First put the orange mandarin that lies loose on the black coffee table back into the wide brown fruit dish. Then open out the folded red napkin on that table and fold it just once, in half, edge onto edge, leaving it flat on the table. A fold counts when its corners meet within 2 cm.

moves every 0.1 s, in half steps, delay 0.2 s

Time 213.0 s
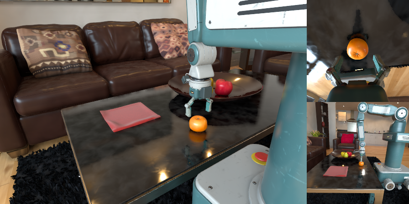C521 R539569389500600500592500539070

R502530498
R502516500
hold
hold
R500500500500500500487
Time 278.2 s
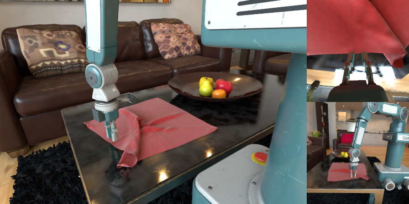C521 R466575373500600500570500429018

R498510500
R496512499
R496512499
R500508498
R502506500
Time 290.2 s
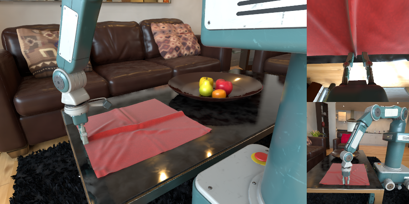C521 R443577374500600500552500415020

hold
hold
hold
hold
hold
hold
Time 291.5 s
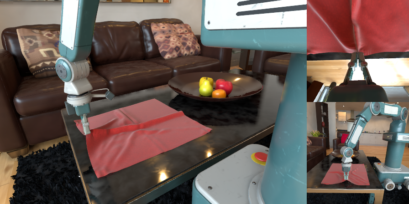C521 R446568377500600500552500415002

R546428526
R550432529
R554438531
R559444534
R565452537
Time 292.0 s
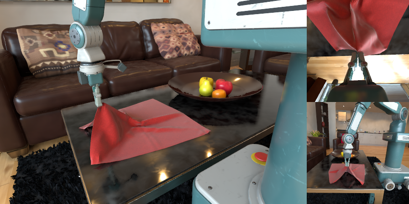C521 R458548384500600500552500415002

R568462540
R572474543
R576484545
R576498545
R576512545
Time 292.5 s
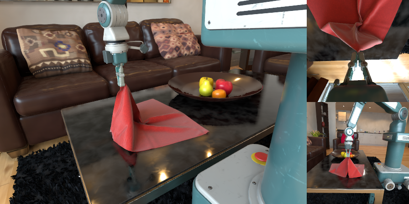C521 R476537395500600500552500415002

R574524545
R572536543
R564546539
R559556536
R554560531
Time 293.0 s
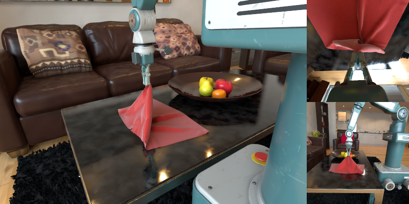C521 R498544408500600500552500415002

R546560526
R535554522
R528550517
R524548514
R520548512
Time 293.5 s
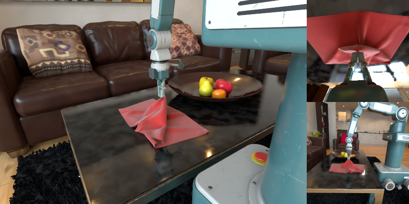C521 R510559415500600500552500415002

R518548511
R518548511
R516544511
R515536509
R510520504
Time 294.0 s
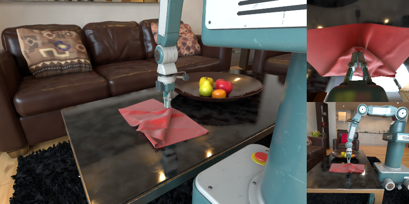C521 R515572418500600500552500415002

R502506500
hold
hold
R500500500500500500516
hold
hold
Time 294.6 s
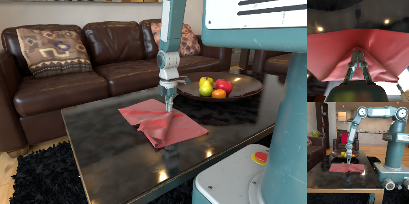C521 R516575419500600500552500415002

hold
hold
hold
R498488498
R493474491
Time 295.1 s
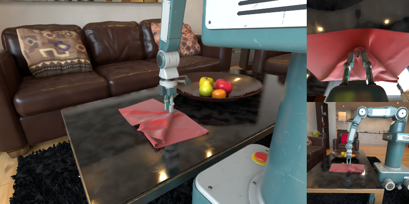C521 R516575419500600500552500415018

R478462474
R463462457
R447478442
R437498430
R432510424
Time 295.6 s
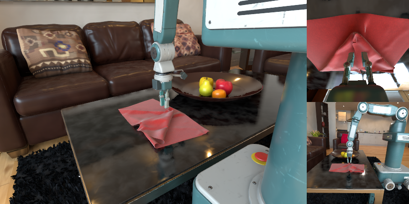C521 R509566412500600500552500415018

R433512426
R442516433
R452522447
R467526466500498502500
R481526481
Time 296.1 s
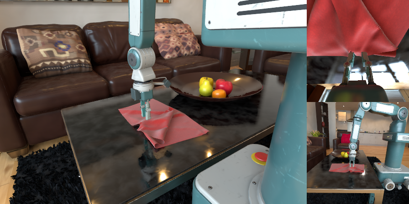C521 R492569393501600500552500415018

R493518491
hold
hold
R500504500500510500500
R496508499500520500500
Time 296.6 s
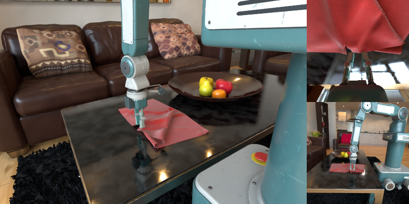C521 R488573389500600500553500415018

R494510499500524500500
R494510501500526500500
R492510501500524500500
R494508499500522500500
R498506500
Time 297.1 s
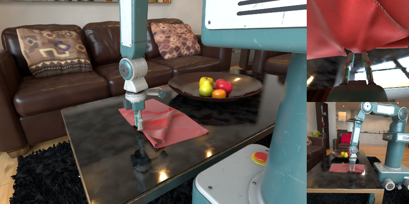C521 R486575389500600500535500406018

R500504500500504502500
hold
R502500500500500500500
hold
hold
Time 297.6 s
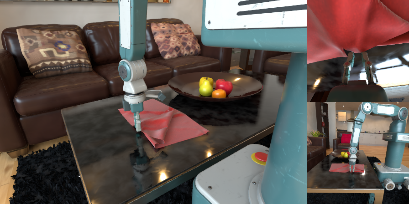C521 R486576389500600500528500404018

R500502500
R500506500
R500508500
R500508500
R500508500
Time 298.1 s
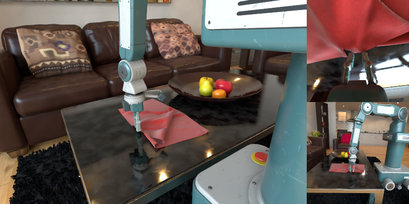C521 R485577389500600500528500404018

R502508500
R502506500
R500506500
R500506500
hold
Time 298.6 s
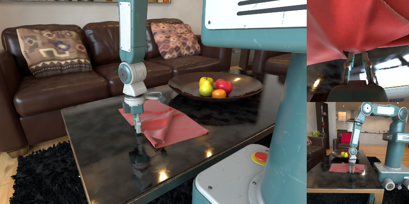C521 R485578389500600500528500404018

R502506500
hold
R502502500
hold
hold
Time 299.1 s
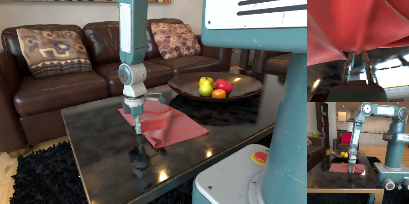C521 R485579389500600500528500404018

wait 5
R500504500500500500491
R500504500500500500491
R502504498500500500492
hold
hold
R500504500500500500495
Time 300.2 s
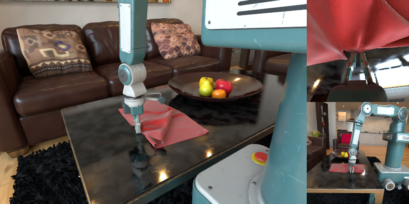C521 R485579389500600500528500404005

hold
hold
hold
hold
R508490499500502502500
R514476498500506502500
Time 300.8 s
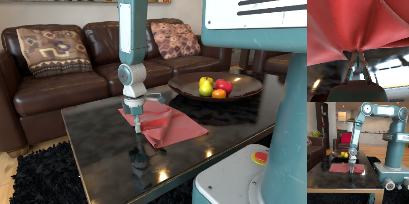C521 R485579389500600500528500404002

R522456500500510500500
R533440499500512500500
R543436497498516500500
R551438497498520498500
R558444496498524498500
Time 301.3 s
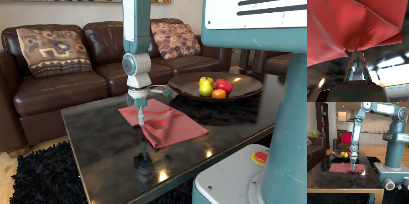C521 R490570389499600500521500402002

R566454495498526500500
R570466496504528503500
R574476494509530506500
R578488493507532505500
R580502493503532505500
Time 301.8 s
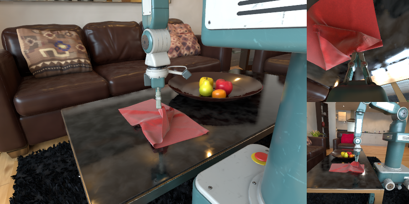C521 R507555388500600500498500400002

R578518495502532502500
R576530495502530500500
R568542495502528502500
R558550496504524503500
R545548497504518501500
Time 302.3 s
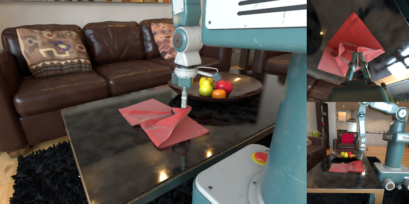C521 R528557386497600505468504405002

R535544498504514501500
R527544498504510501500
R523544498502508500500
R518538499502508500500
R514528500502506502500
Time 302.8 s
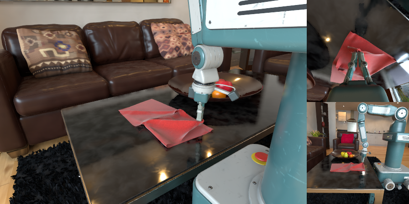C521 R540571385497600509452506412002

R508516499
R504506499500502500500
hold
hold
hold
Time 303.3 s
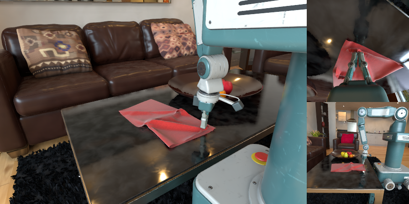C521 R543575385497599509449506414002

R506502501
R515504505
R521504506
R525502506
R523502506
R519502505
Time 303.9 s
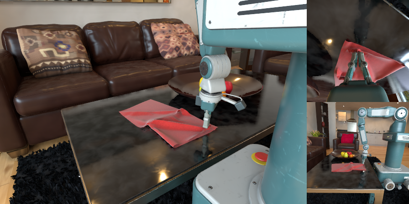C521 R546576386496600509449506414002

hold
hold
R500502500
hold
hold
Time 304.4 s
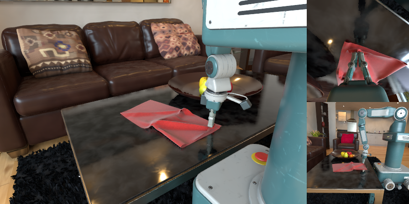C521 R549576387497600509449506414002

R500502500500500500516
hold
hold
hold
R502500498
R509494497
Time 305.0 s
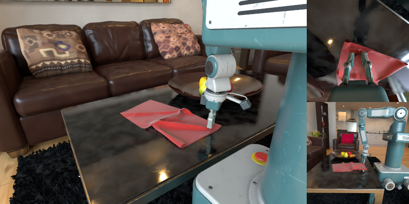C521 R549576387497600509449506414018

R515486496
R511478498
R504476499
R500484500
hold
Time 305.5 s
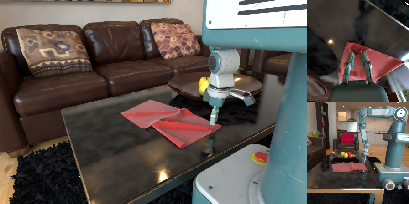C521 R551572387497600509449506414018

hold
hold
R491504507494500497482
R482510511487500494500
R484522511487500496500
R493532505490500498500
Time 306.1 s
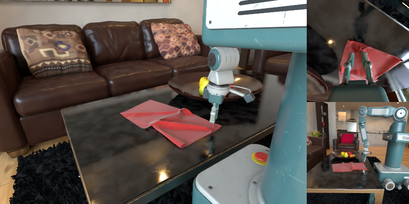C521 R551570387498600507449505414016

R507528497
R518516489
R522510488
R520508487
R516510491
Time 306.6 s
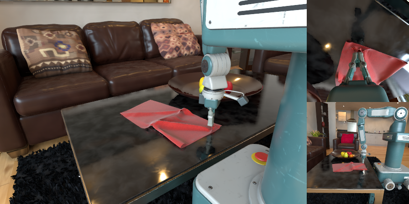C521 R550576388500600500449500414000

R511512494
R505510497
hold
hold
hold
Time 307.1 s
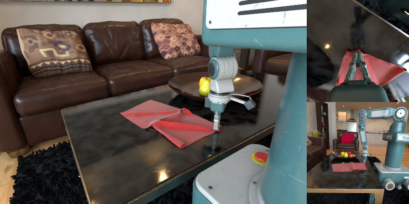C521 R554578386500600500449500414000

hold
R500504500
hold
R500506500
hold
R500504498
R500506498
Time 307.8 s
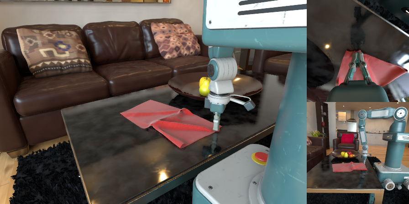C521 R554579386500600500449500414000

hold
R502504500
hold
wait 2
R498490500
R494478499
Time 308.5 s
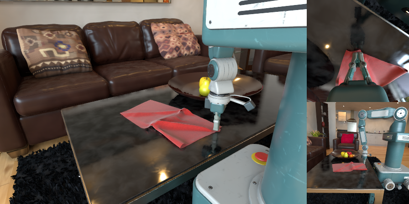C521 R554579386500600500449500414000

R486462500
R480452501500498500518
R473460504500490500500
R469476505500480500500
R463490504500474500500
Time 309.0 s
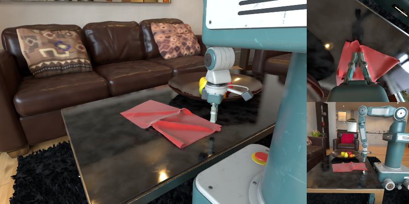C521 R549569386500600500452500412015

R457498505500470500500
R455502504500468500500
R455502504500466500500
R454502506500466500500
R454504506500468500500
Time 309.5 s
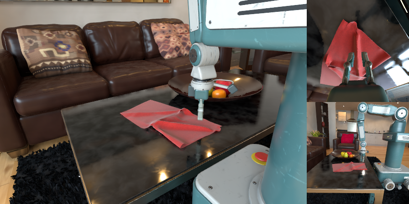C521 R537567388500600500479500402018

R455504504500468500500
R455502504500468500500
R454502506500468500500
R454504506502468502500
R455504504504468503500
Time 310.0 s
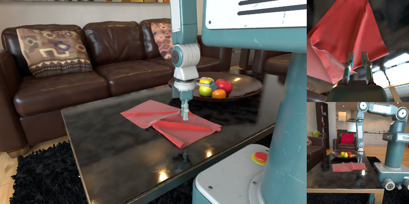C521 R524568389501600500510500401018

R452502506502466502500
R452502506496468499500
R457502505491468494500
R457502505494468497500
R454502506502468502500
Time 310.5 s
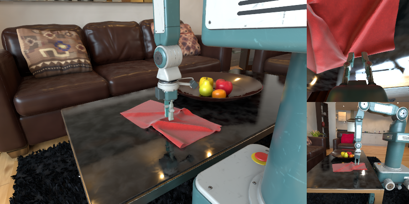C521 R512568391501600499538499407018

R454504506504468503500
R454504506504468503500
R457510505502474502500
R461518505500480502500
R469524503
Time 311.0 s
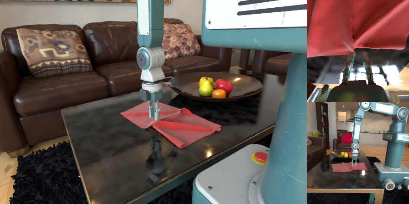C521 R498569393501600500565500424018

R479522503
R489514502500500500500
hold
hold
hold
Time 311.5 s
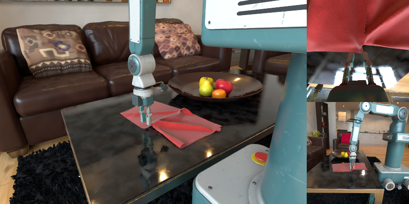C521 R493573393500600500569499428018

R502504498
R500508498
R498512498
R498512498
R498512498
R498512500
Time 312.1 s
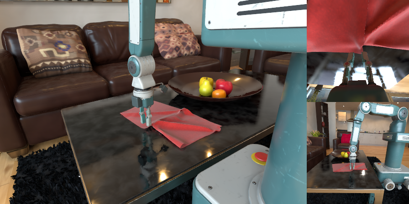C521 R493575393500600500569499428018

R498512500
R498512498
R498510498
R500506500
R502504502
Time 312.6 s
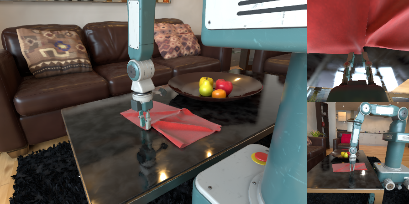C521 R492578392500600500569499428018

R502506500
R500506500
R500506500
R502506500
R502502500
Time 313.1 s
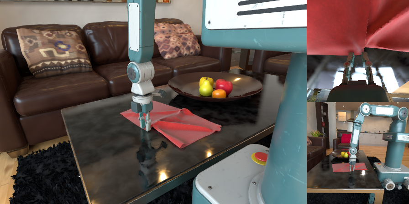C521 R492579392500600500569500428018

hold
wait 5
R502504498500500500491
R502504498500500500491
R502504498500500500491
R500504500500500500495
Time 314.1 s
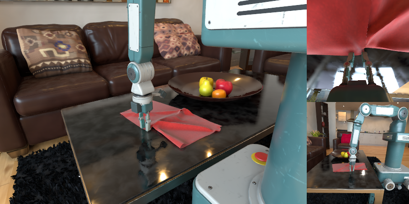C521 R492579392500600500569500428014

hold
hold
hold
hold
hold
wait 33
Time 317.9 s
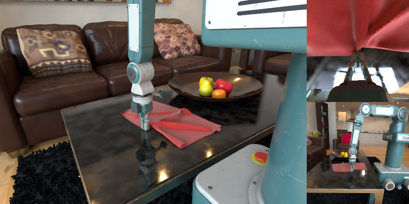C521 R492579392500600500569500428002

hold
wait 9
R503488507500494500500
R504470515500488500500
R501450529502482502500
R502436537502478502500
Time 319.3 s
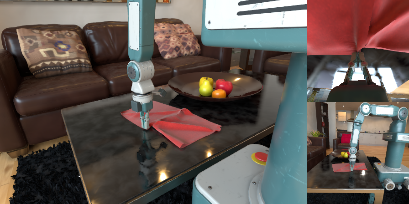C521 R492577393501600500571499430002

R503434543500472500500
R502442547500466498500
R503450553500464500500
R503458555500464500500
R503466553500464500500
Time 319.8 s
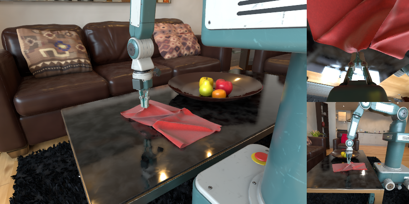C521 R492559406500600501589500454002

R503474553500462500500
R503482553500462500500
R503488553500464498500
R503494553500464498500
R503500555500464500500
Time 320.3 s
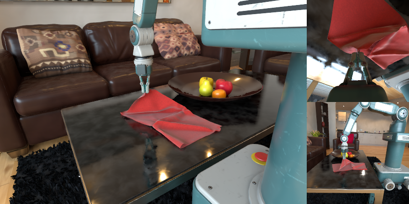C521 R493553420500600500599500484002

R503508553500462500500
R503512553500462500500
R503520553500464500500
R503526553500464500500
R503536553500464500500
